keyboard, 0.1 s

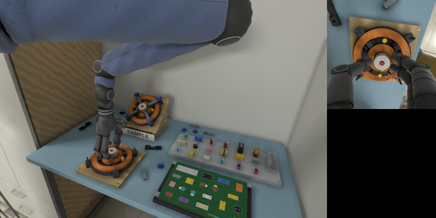R -217 515 649, 0 100 0, -34 0 -94, 49, tips 0 -36 177, 15 35 178, -15 35 178. Base. Camera 583, 1 44 90, 100 -1 0

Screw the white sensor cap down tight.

> f1 q10
